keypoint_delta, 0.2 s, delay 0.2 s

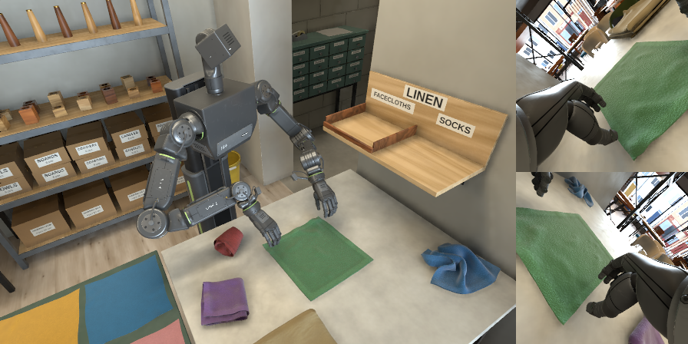R -20 825 748, 6 100 -5, 76 -8 -64, 43, tips 12 12 105, 17 67 105, 3 67 105, -11 68 102, -23 69 92. L 184 829 869, 6 99 -13, -38 14 91, 43, tips 12 -12 105, 18 -67 106, 3 -67 105, -11 -68 102, -23 -70 92. Base. Camera 907, -4 58 81, 100 8 0

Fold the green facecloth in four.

R532507451495497524478505495t500501500i500500500m500500500r500500500l500500500 L524504439488497517499507521t500500500i500500500m500500500r500500500l500500500 B500500500
